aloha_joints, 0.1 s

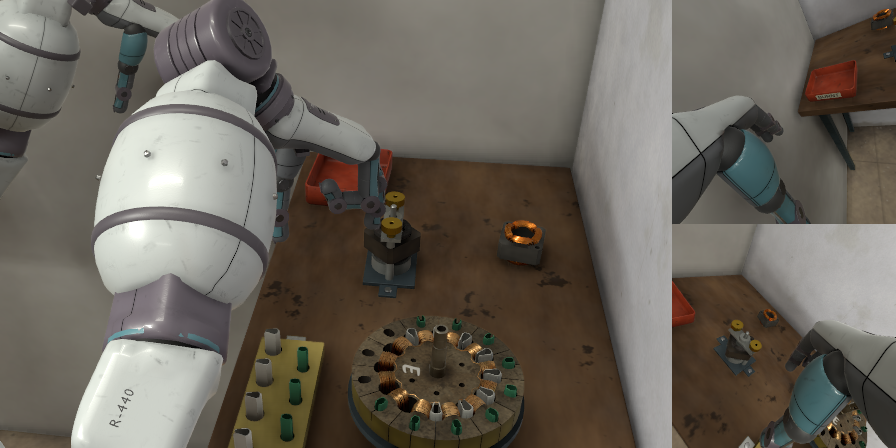R joints 75 45 -43 121 -143 101 -118, 699 -208 161, 0 0 -100, 97 -23 -1, 61, tips 22 0 153, 21 108 155, 9 55 93. L joints 49 10 5 128 11 -115 2, 643 263 138, 0 0 -100, -100 0 0, 119, tips 21 14 152, 30 -130 154, 6 -130 154. Torso joints 456. Base. Camera 377 -862 652, 37 74 -56, 89 -45 0
[0.849, 0.166, 0.085, 2.239, 0.198, -1.999, 0.039, 1.00, 0.021, 0.014, 0.152, 0.030, -0.130, 0.154, 0.006, -0.130, 0.154, 1.314, 0.792, -0.758, 2.114, -2.496, 1.770, -2.064, 0.51, 0.022, 0.000, 0.153, 0.021, 0.108, 0.155, 0.009, 0.055, 0.093, 0.456, 0.000, 0.000, 0.000]

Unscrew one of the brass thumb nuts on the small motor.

[0.848, 0.165, 0.086, 2.238, 0.199, -1.998, 0.039, 1.00, 0.021, 0.013, 0.152, 0.030, -0.130, 0.154, 0.006, -0.130, 0.154, 1.435, 0.741, -0.902, 2.016, -2.534, 1.829, -1.885, 0.40, 0.022, 0.010, 0.153, 0.021, 0.097, 0.155, 0.009, 0.055, 0.093, 0.456, 0.000, 0.000, 0.000]
